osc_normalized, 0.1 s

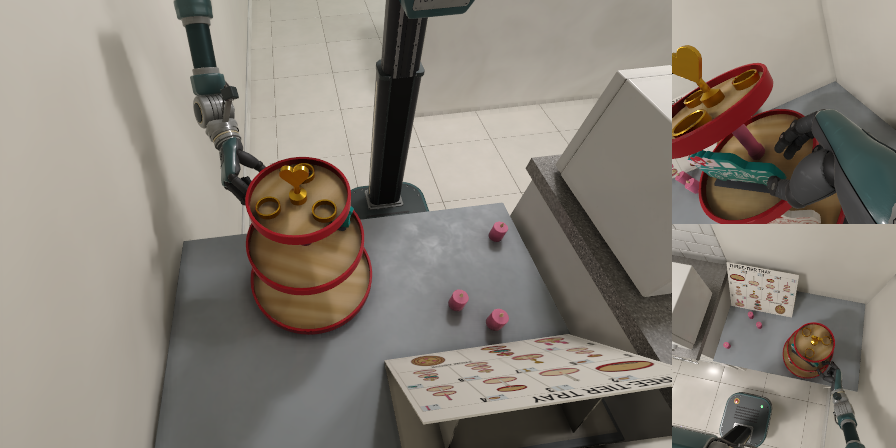R 443 -426 996, 42 75 -51, 88 -48 1, 28, tips 15 25 125, 24 68 125, 6 68 125, -10 40 66, -21 39 59. Base. Camera 964 -334 1579, -58 5 -81, 13 99 -3

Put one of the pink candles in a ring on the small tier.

[-0.058, -0.024, 0.031, 0.000, 0.000, 0.000, 0.42, 0.000, 0.000, 0.000, 0.000, 0.000, 0.000, 0.000, 0.000, 0.000, 0.000, 0.000, 0.000, 0.000, 0.000, 0.000, 0.000, 0.000, 0.000]
